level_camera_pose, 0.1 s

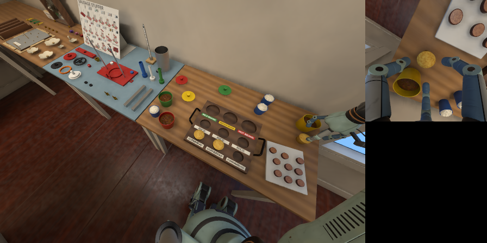R 620 528 224, -1 100 0, -89 0 45, 73, tips 0 -45 147, 38 22 146, -39 22 146. Base. Camera 613, 0 88 48, 100 0 0
R655632306499600500411500545073t500500500i500500500m500500500 B500500500

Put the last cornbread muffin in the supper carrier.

R655638306499600500409500541074m500500499
